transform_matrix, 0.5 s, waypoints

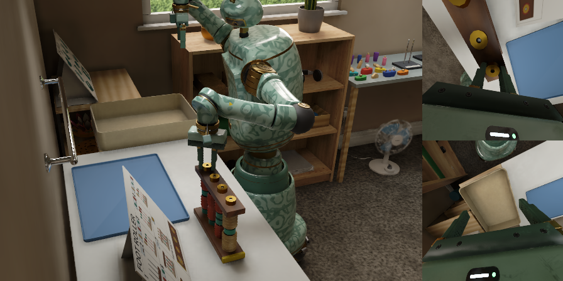R 352 -101 411, 1 0 -100, -1 100 -1, 110. L 340 551 201, 0 0 -100, 92 -38 0, 28. Base. Camera 522 1743 933, -14 -87 -47, -99 16 1
right matrix: -1.000 -0.008 0.007 0.352 -0.008 1.000 -0.005 -0.101 -0.007 -0.005 -1.000 0.411; gripper: 0.110
left matrix: 0.384 0.923 0.002 0.340 0.923 -0.384 -0.001 0.551 0.000 0.002 -1.000 0.201; gripper: 0.028
base: 0.000 0.000 0.000

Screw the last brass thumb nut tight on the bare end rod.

right matrix: -1.000 -0.008 0.007 0.351 -0.008 1.000 -0.005 -0.101 -0.007 -0.005 -1.000 0.411
left matrix: 0.994 0.106 -0.001 0.340 0.106 -0.994 -0.002 0.550 -0.001 0.002 -1.000 0.201; gripper: 0.000
